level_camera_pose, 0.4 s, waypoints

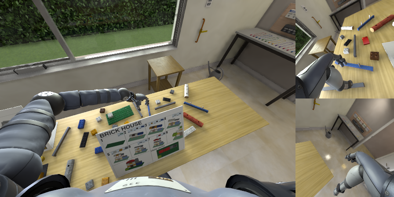R 698 211 351, 0 100 0, 72 0 69, 96, tips 15 -12 123, 21 106 124, 4 106 125, -13 107 122, -28 104 102. L -33 638 430, 12 99 -11, -68 0 -73, 54, tips 15 -12 124, 24 -81 125, 6 -81 125, -10 -40 66, -21 -39 59. Base. Head 0 52. Camera 697, 0 78 62, 100 0 0
R674553338500600500572500569096t500500500i500500500m500500500r500500500l500500500 L492659358512599489432500427054t500500500i500500500m500500500r500500500l500500500 B500500500 E500500

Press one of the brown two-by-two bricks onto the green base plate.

R675553338 L510660346508597478406500466055i500499500
